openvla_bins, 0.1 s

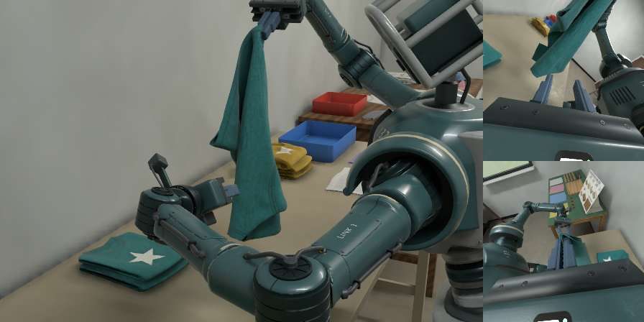R 43 -262 1235, -37 69 -62, -91 -13 40, 3. L -36 63 1103, 44 -7 90, 82 -37 -43, 41. Base. Camera 676, 0 -95 -30

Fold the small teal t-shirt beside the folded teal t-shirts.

128 128 128 128 128 128 3 124 127 131 136 129 131 94 128 128 128
